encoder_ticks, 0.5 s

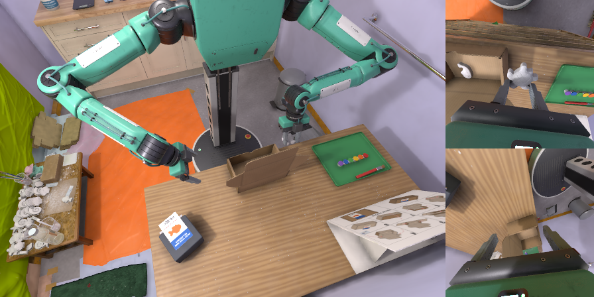R joints 57 72 -74 115 99 -60 -47, 476 -269 183, 0 49 -87, -99 14 8, 100. L joints 62 42 -91 127 45 -86 82, 451 152 128, 28 -2 -96, 9 100 1, 43. Torso joints 783. Base. Camera 874 -264 896, -52 14 -84, 30 95 -3
2693,2864,1205,3352,3176,1360,1517,100,2754,2528,1016,3492,2565,1072,2975,43,783,0,0,2048

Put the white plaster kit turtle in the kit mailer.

2693,2863,1205,3354,3174,1361,1520,100,2739,2325,1022,3322,2551,1032,3060,37,783,0,0,2048
